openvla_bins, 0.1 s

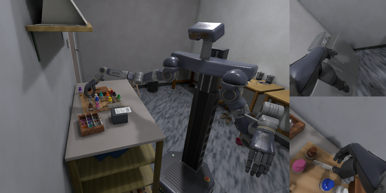R -455 -7 1315, -8 91 41, -91 10 -41, 15, tips 15 33 124, 24 63 125, 6 62 125, -10 40 65, -22 39 59. L 427 270 636, -15 95 28, 57 -15 81, 96, tips 15 12 123, 21 -106 124, 4 -106 125, -13 -107 122, -28 -104 102. Base. Camera 680, 3 -90 -44

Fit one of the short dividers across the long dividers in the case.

127 132 129 128 122 126 41 128 128 128 128 128 128 128 128 128 128 128 128 128 128 128 128 128 128 128 128 128 255 128 128 128 128 128 128 128 128 128 128 128 128 128 128 128 128 128 128
